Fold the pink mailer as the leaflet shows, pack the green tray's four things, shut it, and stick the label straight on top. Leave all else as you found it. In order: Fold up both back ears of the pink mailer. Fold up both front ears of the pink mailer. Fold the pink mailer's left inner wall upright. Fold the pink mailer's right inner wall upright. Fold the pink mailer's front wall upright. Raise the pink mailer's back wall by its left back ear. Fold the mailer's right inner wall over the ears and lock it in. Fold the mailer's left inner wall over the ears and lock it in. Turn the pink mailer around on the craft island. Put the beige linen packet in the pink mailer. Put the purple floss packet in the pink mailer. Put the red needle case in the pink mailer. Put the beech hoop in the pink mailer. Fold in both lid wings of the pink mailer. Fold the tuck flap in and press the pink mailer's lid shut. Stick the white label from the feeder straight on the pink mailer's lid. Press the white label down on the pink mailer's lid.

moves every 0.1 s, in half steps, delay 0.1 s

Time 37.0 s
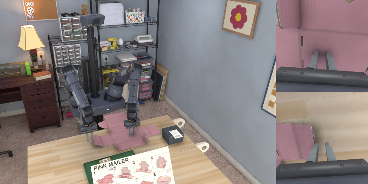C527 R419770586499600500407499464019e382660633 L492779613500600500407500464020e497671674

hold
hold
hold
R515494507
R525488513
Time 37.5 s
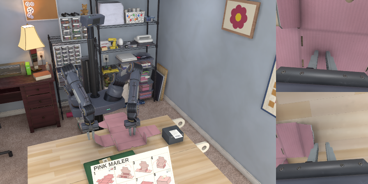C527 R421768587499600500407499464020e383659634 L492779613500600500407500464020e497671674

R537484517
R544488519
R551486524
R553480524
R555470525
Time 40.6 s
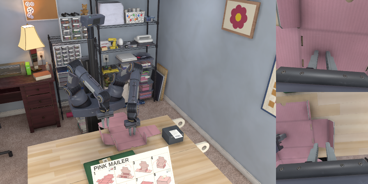C527 R447748597500600500409500459021e392655643 L492778614500600500407500464020e497670674

R521498526500464500540 L509452505
R522500529500460500540 L521458511
R523500527500460500527 L534472518
R523502525500462500500 L542486520
R521504524500462500500 L545494522
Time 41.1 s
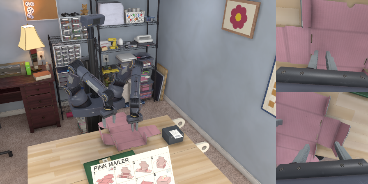C527 R453748603500600500427500431070e394655643 L498769616500600500407500464020e499666680

R517508525500460500500 L547498522
R515510524501460498500 L547496522
R513514523501460498500 L545498522
R511516523500462500500 L545498522
R507520523500462500500 L545498522
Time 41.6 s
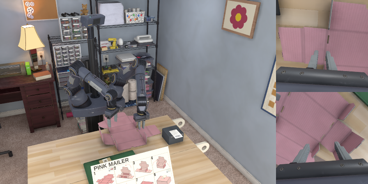C527 R458751609500600500457500410070e395657642 L510769621500600500407500464020e504665685

R505520523500460500500 L545498522
R504522520500462500500 L545498522
R504526520500462500500 L545498522
R502528520500462500500 L545498522
R501528522500460500500 L547498522
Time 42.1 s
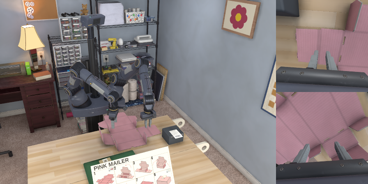C527 R460757614500600500490500400070e397659640 L523769626500600500407500464020e509665689

R500528519498460499500 L545498522
R501528517499460497500 L545498524
R501530517501460498500 L545498524
R499530515500462500500 L545498522
R500530513500462500500 L545500522
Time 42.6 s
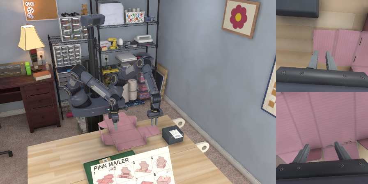C527 R460765618500600500526500403070e398662638 L535769631500600500407500464020e513667693

R499532510500460500500 L545502522
R498532506500462500500 L540510520
R497530503500462500500 L532520517
R497528501500466500500 L520528511
R497526501500472500500 L507532504
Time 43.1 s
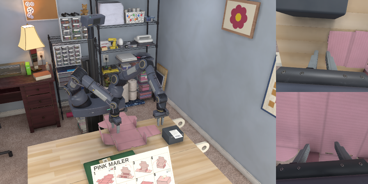C527 R461774620500600500558500419070e399667634 L546772636500600500407500464020e518670695

R497530501500484500500 L497532501
R497530501 L497528501e511520493
R497524501 L497522501
R497518501 L497514501
R497520501500500500500
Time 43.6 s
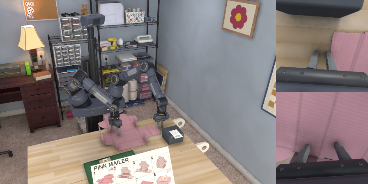C527 R461779620500600500566500425069e401670632 L547779636500600500407500464020e520674694

hold
hold
L492502497
L487500496
L487492496
L491482497
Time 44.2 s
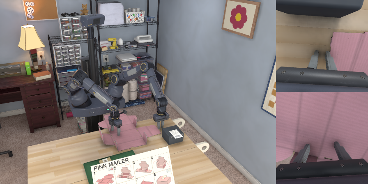C527 R461779620500600500566500425069e401670631 L546779636500600500407500464019e520674693

L491472497
L487466496
L481464494
L476464490
L472468489499500502500
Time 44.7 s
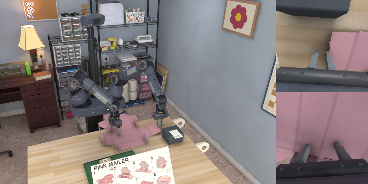C527 R461779620500600500566500425069e401670631 L545773635501600500407501464018e518671694

L470474488
L476484490
hold
hold
hold
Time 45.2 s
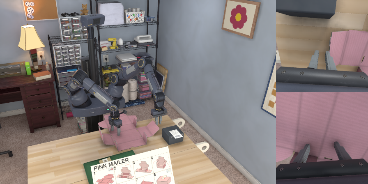C527 R461779620499600500566500425069e401670631 L542768634501600500407501464018e516668695

L502514501
L517528506
L523540508
L519542506
L511538504
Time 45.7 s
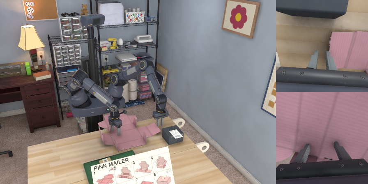C527 R461779620500600500566500425069e401670631 L546774635500600500407500464020e518671694

L503528503
L494516500
L487504496
L487492496
L491482497
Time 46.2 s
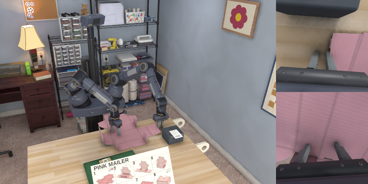C527 R461779620500600500566500425069e401670631 L546779635500600500407500464019e519674693

L489474496
L487470496
L483468494
L481468494
L477470492
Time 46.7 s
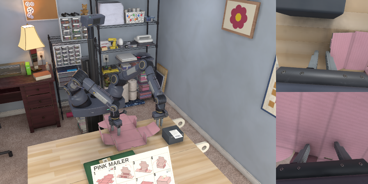C527 R461779620500600500566500425069e401670631 L544772634501600500407501464019e517671694

L475474492
L481484494
hold
hold
L481492494
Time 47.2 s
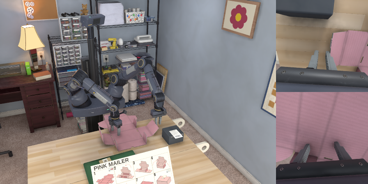C527 R461779620500600500566500425069e401670631 L541768633501600500407501464019e515668695

L470484488
L459484484
L453486482
L446484480
L444478477
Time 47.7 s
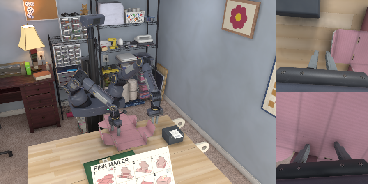C527 R461779620500600500566500425069e401670631 L533765630500600500407500464020e513665694

L441470476
L439462475
L437464475e480486496
L439472475
L439482475
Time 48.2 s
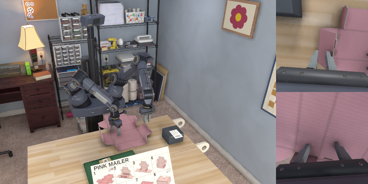C527 R461779620500600500566500425069e401670631 L518757625500600500407500464020e506661692

L443492476
L465516486
L492540497
L518562508
L529560514
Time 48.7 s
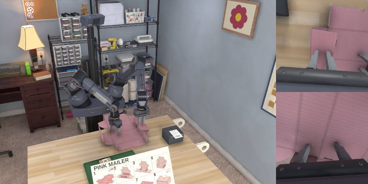C527 R461779620500600500566500425069e401670631 L510761621500600500407500464020e503661689

L529508514
L518442510
L513406506
L509406505
L503440503
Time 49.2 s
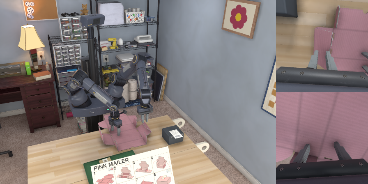C527 R461779620500600500566500425069e401670631 L516753624500600500407500464020e505660692

hold
hold
L500500500
hold
L499498497500502500540
L494498487500512500540
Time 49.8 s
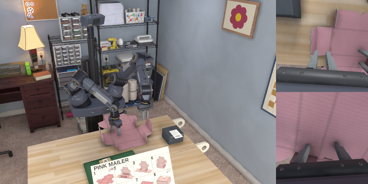C527 R461779620500600500566500425069e401670631 L516748624500600500407500464020e504658694

L487496475500522500540
L482496465500530500540
L481494462500534500540
L477496461501538503540
L479496461501538503538
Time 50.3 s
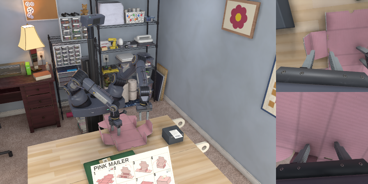C527 R461779620500600500566500425069e401670631 L513747617500600500401500484047e503661689

L479500461500538500500
L479504461500538500500
L481510464499538502500
L482514465499536502500
L484518467500536500500
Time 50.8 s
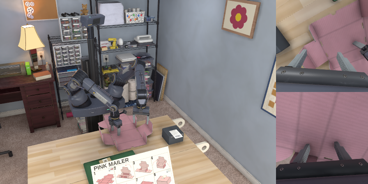C527 R461779620500600500566500425069e401670632 L507748607498600501402498518085e503667681

L482520465500538500500
L484522467500538500500
L486526468499538502500
L485528470499538502500
L487532470500538500500
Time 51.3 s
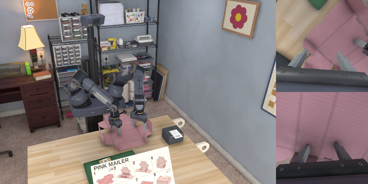C527 R461779620500600500566500425069e401670632 L503754598498600502413497550085e501675673

L486532472500538500500
L488532473502538501500
L491534476499536502500
L490536480499536502500
L494540487500538500500
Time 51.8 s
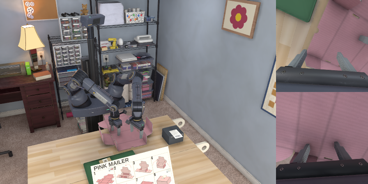C527 R461779620500600500566500425069e401670632 L500762591498600504436496576085e498686665

L494540492500538500500
L499538497499532502500
L500534500499526502500
L500532500500516500500
L499532502
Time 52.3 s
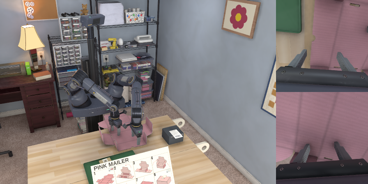C527 R461779620500600500566500425069e401670632 L499772589498600504462495592085e498693662

L499526502
L499518502
hold
hold
hold
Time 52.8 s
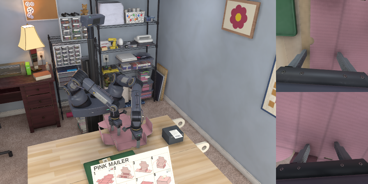C527 R461779620500600500566500425069e401670632 L499778589498600505464495593085e498696661

L498504506
L496508511
L496506513e513496511
L493502515
L493502515
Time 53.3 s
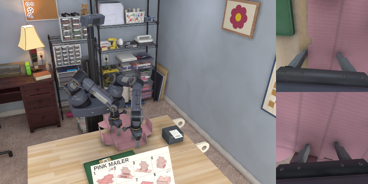C527 R461779620500600500566500425069e401670631 L498779590499600504464496593085e499695662

L496500513
L496494511
L494486511
L492480510
L492474512
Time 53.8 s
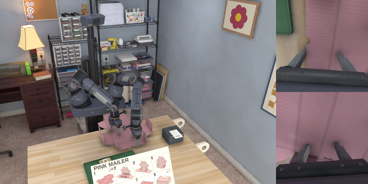C527 R461779620500600500566500425069e401670632 L498777591499600503464497593087e501692663

L490466516
L489460520
L485458527500502506500
L482462534497502509500
L483468537495500509500
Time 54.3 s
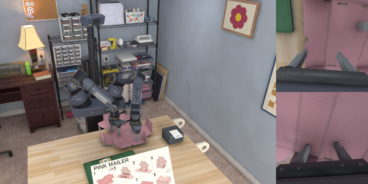C527 R461779620500600500567500425069e401670632 L496768595497600503464496593085e502685667

L487474533493500508500
L487488532493500508500
L487500532495500509500
L489514528495500509500
L488520523496500507500
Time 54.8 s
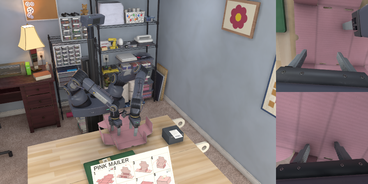C527 R461779620500600500567500425069e401670631 L493765604490599497464499593085e508677677

L493514515497500503500
hold
L499500502
hold
L501498498
L510484478
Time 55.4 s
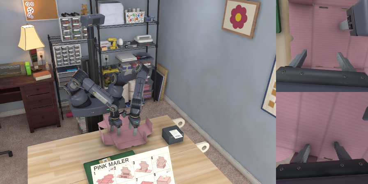C527 R461779620500600500567500425069e401670631 L492767606487599495464500593085e510676680

L520472452503500499500
L530480430504498495500
L532506422506498494500
L524542441511500487500
L513568468515500482500
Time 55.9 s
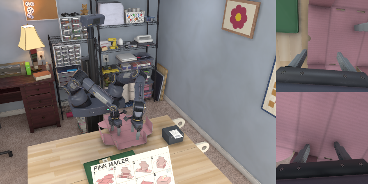C527 R461779620500600500567500425069e401670631 L498765591490600499463498593085e505684670

L504562489511500487500
L503544497
L502524501499500497500
L499516504
L496510505
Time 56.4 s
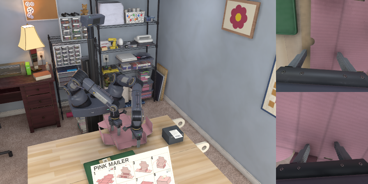C527 R461779620500600500567500425069e401670631 L499778589498600505463495593085e498696661

L497510508
L496508511
L495504515
L492504516
L494502513
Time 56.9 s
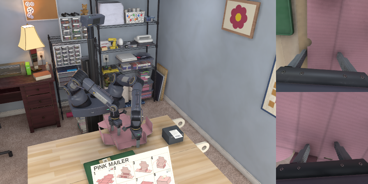C527 R461779620500600500567500425069e401670631 L498779591499600503463496593085e500694662

L497496509
L497488508
L497480509
L496472511
L494466513
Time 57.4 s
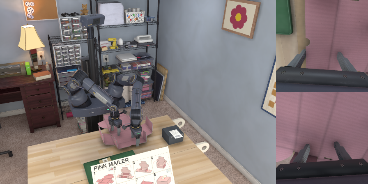C527 R461779620500600500567500425069e401670631 L498776592499600503464496593086e500691663

L492460516
L490458524499500504500e516468527
L488458530495500509500
L486466535492500510500
L485474537493500508500
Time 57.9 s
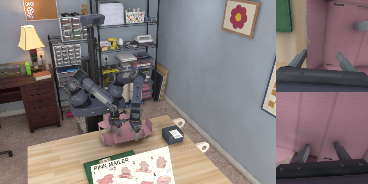C527 R461779620500600500567500425069e401670632 L496767597495600501464497593085e503684669

L485484537493500508500
L487498533495500509500
L487512532496500507500
L489524528498500506500
L491520520499500504500
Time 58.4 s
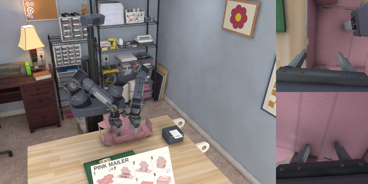C527 R461779620500600500567500425069e401670631 L493765605489599495464501593086e509676678

hold
hold
hold
L503500492502500501460
L508500484502500501460
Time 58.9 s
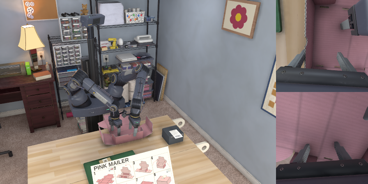C527 R461779620500600500567500425069e401670631 L492767606488599494464501593085e510676680

L510500476502498501460
L511500474
L510500476500500500460
L510500478500500500460
L506500487500500500460
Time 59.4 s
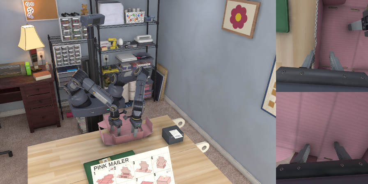C527 R461779620500600500567500425069e401670631 L495767599487599495463500593034e509680675

L501500496500500500473
hold
hold
L499508502
R497516501 L499514502
R497506501 L499516502
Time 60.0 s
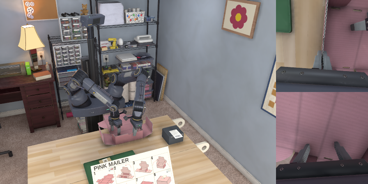C527 R461779620500600500567500425069e401670631 L496767598487599495463500593002e508682674

R497492503
R490474518
R484458535 L499516504498500499500
R476464553500498500500
R467480554
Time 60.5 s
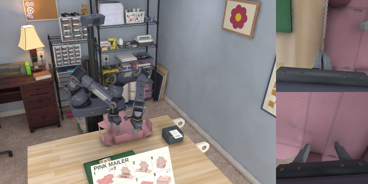C527 R459773625500600500566500425070e399666634 L496767598487599495463500593002e508682674

R454492525
R446498490
R464500475
R489502482
R505502485
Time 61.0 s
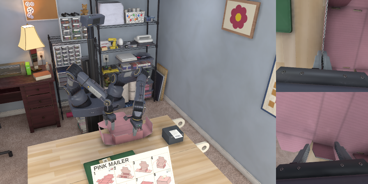C527 R449772627500600500567500425070e392660636 L496767598487599495463500593002e509682674

R507502485
R505496485
R508488484
R508480482499500497500
R509476480
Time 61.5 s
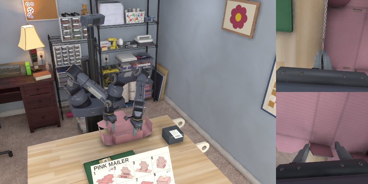C527 R450771624499600501567501426071e392662634 L496767598487599494462501592002e509682674

R509472473499504497500
R511470468498508499500 L496516505
R513470462496518499500
R512472458498526499500
R512480453498530499500
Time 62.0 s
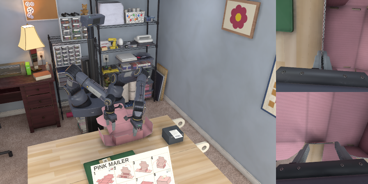C527 R453764616500600500560500420070e390661634 L496767598487599494461501592003e509681674

R507488454498532499500
R509492454498530499500
R511494455500524500500
R512500460500514500500
R511502466
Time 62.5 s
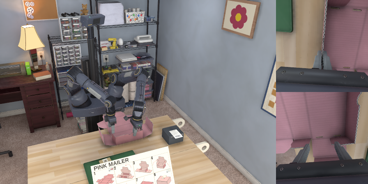C527 R455761604499600500538501408070e393664633 L496767598487599494462501592002e509681674

R510504478
R506506489
R501510496
R498512499
R498512499
